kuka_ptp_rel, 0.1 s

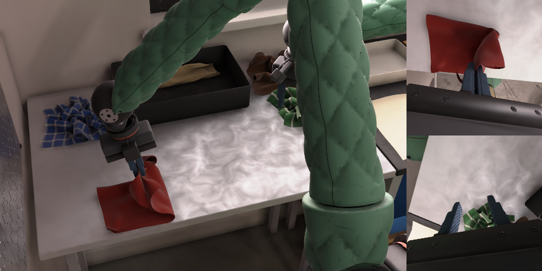R joints 117 8 -105 99 -65 77 -63, 651 204 144, 0 -1 -100, 55 84 0, 50. L joints 150 2 129 123 41 49 -68, 490 592 105, 4 -16 -99, 20 -97 17, 3. Torso joints 550. Camera -356 519 943, 75 -7 -66, -9 -100 0

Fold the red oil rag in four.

L: PTP_REL {A1 0.12, A2 0.03, A3 -0.04, A4 0.05, A5 0.10, A6 -0.15, A7 -0.07}
L: GRIP(2.3)
